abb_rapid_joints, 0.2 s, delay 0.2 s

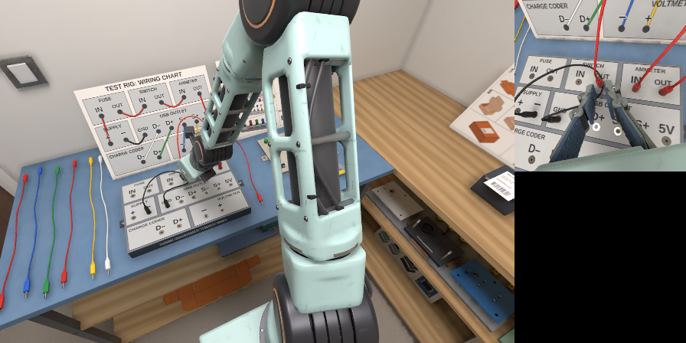R joints 17 31 24 129 -3 -14 -19, 553 90 86, 56 22 -80, 37 -93 0, 18. Torso joints 369. Base. Camera -9 103 683, 61 -27 -75, -41 -91 0
MoveAbsJ [16.8,31.5,23.8,129.1,-3.0,-13.7,-18.9], vmax, fine, tool0;
g_MoveTo 17.7;
Set_torso [369.2];
Set_base [0.0,0.0,0.0];

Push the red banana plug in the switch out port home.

MoveAbsJ [13.7,35.4,21.4,126.3,-1.9,-15.2,-19.8], vmax, fine, tool0;
Set_base [0.0,0.1,0.0];
